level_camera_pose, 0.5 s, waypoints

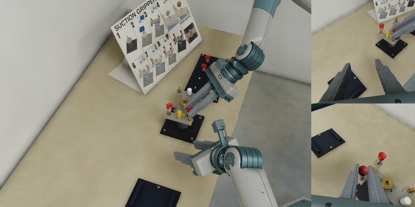R 121 1036 899, -67 71 -23, -33 0 95, 20. L 97 969 689, -41 68 61, 83 0 56, 58. Base. Camera 2062, 0 75 67, 100 -1 0
R530759475433571477467500595020 L524742422459568561583500556058 B500500500

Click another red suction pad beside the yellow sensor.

R530761475433571477467500595000
